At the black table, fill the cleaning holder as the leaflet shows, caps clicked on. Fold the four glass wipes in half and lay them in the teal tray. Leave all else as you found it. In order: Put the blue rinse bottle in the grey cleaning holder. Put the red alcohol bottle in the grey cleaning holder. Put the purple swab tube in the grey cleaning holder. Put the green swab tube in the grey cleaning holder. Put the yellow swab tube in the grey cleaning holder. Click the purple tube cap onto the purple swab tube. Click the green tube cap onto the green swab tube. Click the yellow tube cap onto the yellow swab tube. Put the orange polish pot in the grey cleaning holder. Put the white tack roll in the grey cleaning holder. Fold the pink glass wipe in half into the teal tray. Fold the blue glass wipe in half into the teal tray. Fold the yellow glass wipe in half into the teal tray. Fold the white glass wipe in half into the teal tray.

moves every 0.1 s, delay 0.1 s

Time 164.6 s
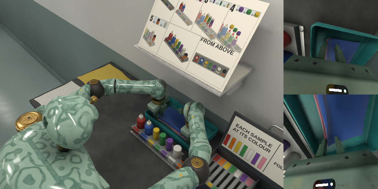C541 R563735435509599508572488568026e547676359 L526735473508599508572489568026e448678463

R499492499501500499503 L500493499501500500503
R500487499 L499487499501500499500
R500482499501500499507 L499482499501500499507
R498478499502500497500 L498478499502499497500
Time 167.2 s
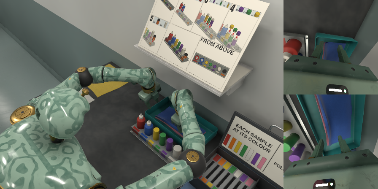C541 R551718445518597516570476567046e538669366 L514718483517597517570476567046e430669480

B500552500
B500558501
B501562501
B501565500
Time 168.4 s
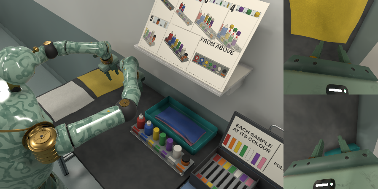C541 R492718507518597516570476567046e479669429 L455719545518597516570476567046e370669542

R500499499501500500500 B501559500
B501554500
B500549500
B500543501
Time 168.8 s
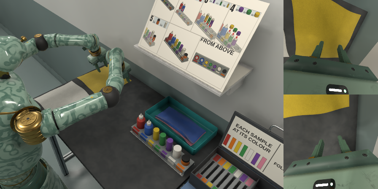C541 R475718526518597517570475567046e463669446 L438719564518597516570476567046e354669560

B500538501
B500530500
B500523500
B500517500
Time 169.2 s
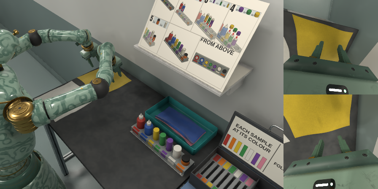C541 R464718537518597517570475567046e453669456 L427719575518597516570476568046e344669570

B500509500
hold
hold
hold
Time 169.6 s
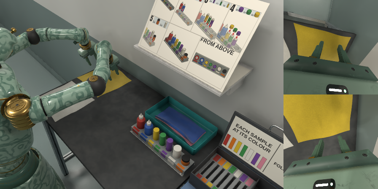C541 R462718539518597517570475567046e451669458 L424719577517597517570476567046e342669572

hold
hold
hold
hold
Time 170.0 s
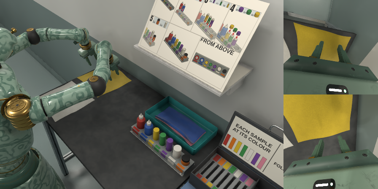C541 R462718539518597517570475567046e451669458 L424719577517597517570476568046e342669572

hold
hold
R500502499499500501500 L500502500499500501500
R499505499498501502500 L500505500498501502500
R499510499497501503500 L500510500497501503500
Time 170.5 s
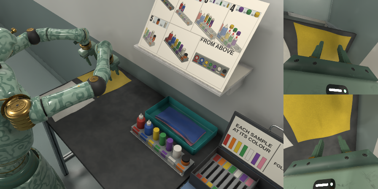C541 R462719539517597517570476567046e451669458 L425719577517597516570477568046e343670571

R498514498496501505500 L500514501496502505500
R498518498495502506500 L500518502495502506500
R498520498494503507500 L501521502494502507500
R498521498494503507500 L501522503494502507500
